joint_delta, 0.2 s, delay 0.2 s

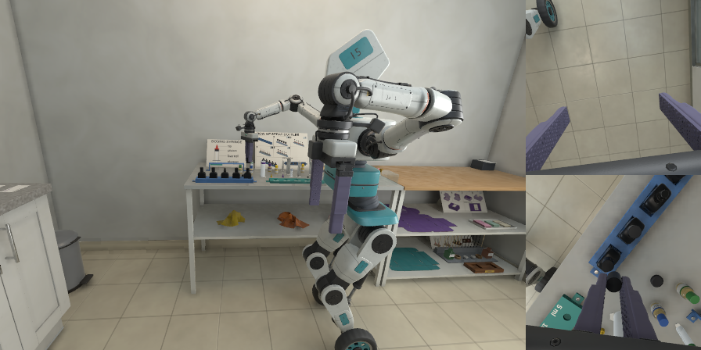R joints -47 135 30 82 -56 71 -14, 508 -392 141, 0 0 -100, 49 -87 0, 19. L joints -12 115 10 72 114 -94 -12, 386 600 244, 0 0 -100, 0 100 0, 128. Torso joints 321. Base. Camera 579 1082 469, -11 -96 -28, -99 10 4

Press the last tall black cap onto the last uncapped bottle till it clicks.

R496502501495502501498481 L493502503497503502499500 B538500500
